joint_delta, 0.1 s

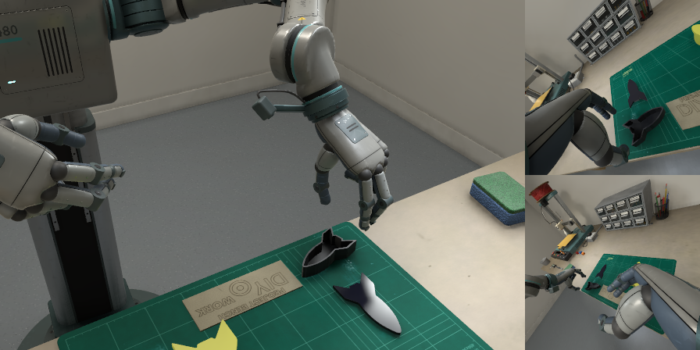R joints 114 29 74 61 131 77 -171, 612 4 1100, -51 71 -49, 86 36 -36, 42, tips 15 19 122, 24 76 123, 6 76 123, -9 31 78, -19 32 71. L joints 119 64 62 98 -88 -77 81, 617 331 932, 1 0 -100, -94 -35 -1, 57, tips 15 -11 122, 23 -84 123, 6 -83 123, -8 -31 78, -18 -32 71. Torso joints 720. Camera 1103 -47 1405, -73 37 -57, 44 90 1

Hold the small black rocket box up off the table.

R500500500500500500500499t500500500i500500500m500501500r500500499l501500500 L497490497500497503511501t500500500i500500500m500500500r500500500l500500500
